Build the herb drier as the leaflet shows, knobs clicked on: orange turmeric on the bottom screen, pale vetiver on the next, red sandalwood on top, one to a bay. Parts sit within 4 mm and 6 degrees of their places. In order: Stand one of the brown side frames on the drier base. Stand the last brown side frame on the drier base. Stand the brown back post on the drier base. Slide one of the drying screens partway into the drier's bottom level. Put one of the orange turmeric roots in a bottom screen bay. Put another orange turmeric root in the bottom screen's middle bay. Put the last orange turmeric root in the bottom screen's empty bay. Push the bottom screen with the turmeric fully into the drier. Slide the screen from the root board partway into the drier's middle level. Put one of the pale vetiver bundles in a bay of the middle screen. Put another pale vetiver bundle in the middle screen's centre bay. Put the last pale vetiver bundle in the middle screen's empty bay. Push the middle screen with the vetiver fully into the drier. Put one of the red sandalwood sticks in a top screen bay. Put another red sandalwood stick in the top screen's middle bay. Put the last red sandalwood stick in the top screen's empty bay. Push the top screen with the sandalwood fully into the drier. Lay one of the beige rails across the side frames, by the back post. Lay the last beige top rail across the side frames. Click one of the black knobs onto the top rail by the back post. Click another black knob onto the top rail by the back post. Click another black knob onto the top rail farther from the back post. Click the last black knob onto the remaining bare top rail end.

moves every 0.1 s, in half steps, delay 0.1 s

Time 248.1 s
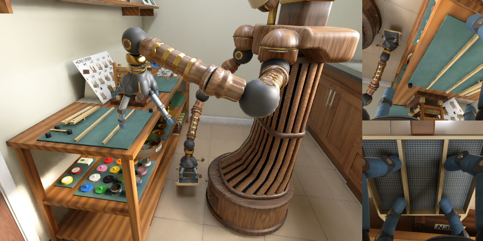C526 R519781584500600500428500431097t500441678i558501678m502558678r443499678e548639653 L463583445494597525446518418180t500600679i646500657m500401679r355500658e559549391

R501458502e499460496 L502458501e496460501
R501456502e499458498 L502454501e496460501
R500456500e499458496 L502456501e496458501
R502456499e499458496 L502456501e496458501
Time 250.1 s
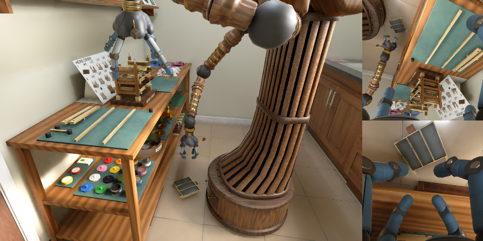C526 R519734584500600500428500431063t500457676i539499675m499539675r461501675e548592653 L463536445494597525446518418180t500600679i646500657m500401679r355500658e559502391

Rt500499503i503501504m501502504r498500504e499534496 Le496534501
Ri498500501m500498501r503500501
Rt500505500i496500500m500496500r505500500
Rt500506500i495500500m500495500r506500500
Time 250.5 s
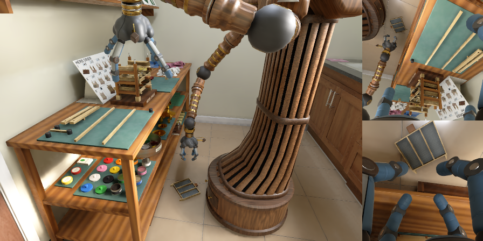C526 R519737584500600500428499431069t500455679i544500679m500543679r457500679e548594653 L462539445494597525446518418180t500600679i646500657m500401679r354500658e559504391

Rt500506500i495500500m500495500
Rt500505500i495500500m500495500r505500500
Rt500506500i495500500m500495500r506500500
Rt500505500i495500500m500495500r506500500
